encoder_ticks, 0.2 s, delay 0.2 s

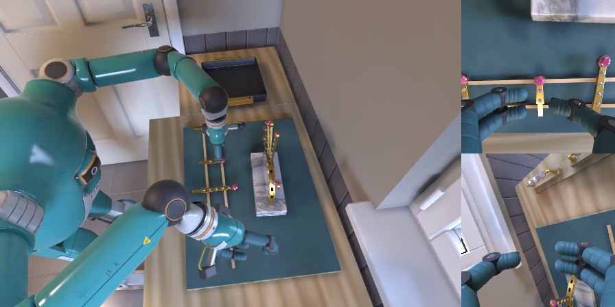R joints 143 92 -98 107 82 -74 -116, 598 -350 261, 62 -15 -77, -73 26 -64, 40, tips 0 -29 129, 12 28 131, -12 28 130. L joints 108 39 -61 84 86 -103 153, 542 42 79, 1 3 -100, -7 -100 -3, 24, tips 0 21 130, 12 -20 131, -12 -20 131. Torso joints 395. Base. Camera 538 -531 853, 4 59 -81, 100 -10 -2
3674,3096,933,3262,2977,1203,725,40,0,-29,129,12,28,131,-12,28,130,3276,2491,1358,3000,3027,877,3790,24,0,21,130,12,-20,131,-12,-20,131,395,0,0,2048

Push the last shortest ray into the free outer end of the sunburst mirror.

3674,3096,933,3262,2977,1203,725,40,0,-29,129,12,28,130,-12,28,130,3244,2488,1348,3012,3001,902,3783,24,0,21,130,12,-20,131,-12,-20,131,395,0,0,2048
